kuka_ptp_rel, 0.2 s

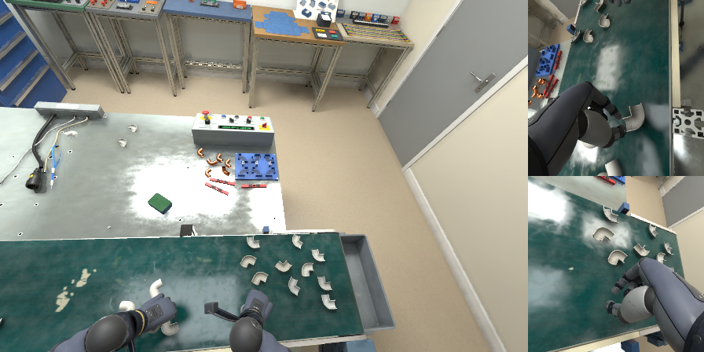R joints 56 51 -59 110 47 -96 77, 519 -259 212, -21 9 -97, 85 -47 -23, 4, tips 15 33 124, 15 61 126, 6 43 74, -9 40 66, -22 39 59. L joints 53 19 -60 97 52 -82 10, 504 -7 184, -13 16 -98, -58 79 20, 4, tips 15 -33 124, 16 -58 126, 7 -44 71, -10 -41 63, -22 -40 56. Torso joints 761. Base. Camera 492 -205 1011, 55 -13 -83, -4 -99 13

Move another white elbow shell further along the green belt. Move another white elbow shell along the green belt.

R: PTP_REL {A1 1.05, A2 -5.62, A3 -2.08, A4 1.94, A5 -0.67, A6 0.84, A7 -5.96}
R: GRIP(4.2)
L: PTP_REL {A1 -3.05, A2 8.11, A3 6.95, A4 6.46, A5 2.23, A6 -0.40, A7 10.25}
L: GRIP(5.0)
L: SET_thumb({thumb_x 0.0, thumb_y -1.1, thumb_z 0.4})
L: SET_index({index_x 0.0, index_y 1.8, index_z 0.1})
L: SET_middle({middle_x 0.0, middle_y 0.1, middle_z 1.3})
L: SET_ring({ring_x 0.0, ring_y 0.0, ring_z 1.0})
